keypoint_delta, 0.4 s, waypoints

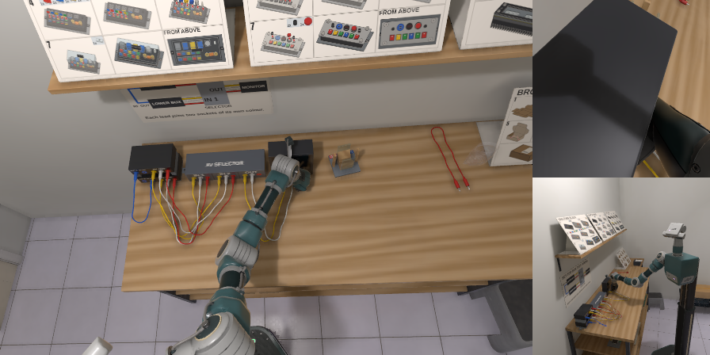R -26 1256 564, -42 89 20, 90 43 -1, 4, tips 16 32 106, 18 58 108, 7 45 62, -10 43 56, -22 42 51. Base. Camera 1276, -9 91 42, 100 10 0

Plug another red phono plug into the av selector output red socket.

R505493497491495501504502501t501496500i499507500m499499510r500497508l500498506 B500500500
